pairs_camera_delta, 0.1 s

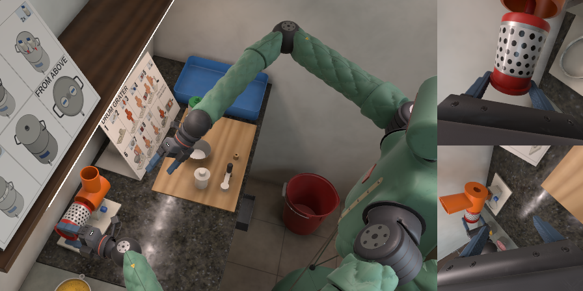R -195 80 1482, -62 72 32, 56 11 82, 95. L -468 271 1356, -94 -22 25, 3 69 72, 77. Camera 1389, 10 -65 -76

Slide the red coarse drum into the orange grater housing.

R: position x=+4 y=-2 z=+2 rotation rx=+2.5 ry=+2.4 rz=+0.9 | L: position x=+2 y=-6 z=+4 rotation rx=+0.2 ry=+0.0 rz=+0.0 grip=-14
